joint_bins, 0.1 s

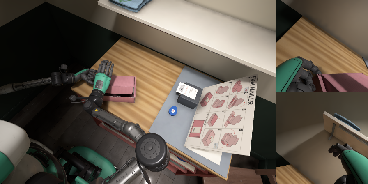R joints 114 31 -115 120 -1 -67 111, 564 39 1008, 70 24 -67, 64 20 74, 96, tips 15 -37 106, 21 130 107, 4 130 108, -12 130 104, -31 124 84. L joints 48 61 -54 112 47 -22 106, 573 107 920, 23 -91 -34, -94 -30 16, 49, tips 18 -4 124, 15 -93 125, 6 -44 74, -10 -40 66, -22 -39 60. Torso joints 210. Base. Camera 233 -308 1640, 46 19 -87, 48 -88 6

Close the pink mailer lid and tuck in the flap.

128 128 128 128 128 128 128 255 128 128 128 128 128 128 128 128 128 128 128 128 128 128 128 128 128 128 128 128 128 128 91 127 129 129 128 128 128 128 128 128 128 128 128 128 128 128 128 128 128 128
